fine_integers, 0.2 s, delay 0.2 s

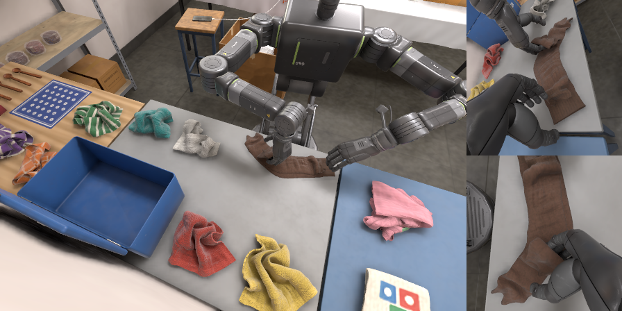R 470 -89 839, -39 -54 -75, 45 60 -66, 50, tips 15 15 125, 21 80 125, 4 79 126, -13 80 122, -27 82 109. L 478 160 851, 0 0 -100, -26 97 0, 55, tips 14 -12 125, 21 -82 125, 4 -82 126, -13 -82 122, -28 -85 109. Base. Camera 964 -108 1514, -53 -14 -84, -25 97 0
46987,-8939,83885,-8687,-26072,9947,4955,1472,1482,12463,2103,7967,12538,385,7906,12574,-1277,7952,12175,-2728,8198,10943,47800,16007,85133,-4112,31134,-5,5533,1437,-1164,12459,2123,-8188,12545,405,-8205,12554,-1252,-8208,12175,-2764,-8455,10946,0,0,0

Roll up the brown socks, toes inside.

47120,-8752,85439,-9144,-27571,6982,4962,1481,1522,12463,2098,7885,12569,390,7839,12568,-1273,7957,12174,-2728,8168,10940,47806,16028,85117,-4115,31134,18,5536,1452,-1138,12458,2117,-8223,12542,407,-8190,12553,-1248,-8279,12173,-2755,-8462,10945,3,-15,2
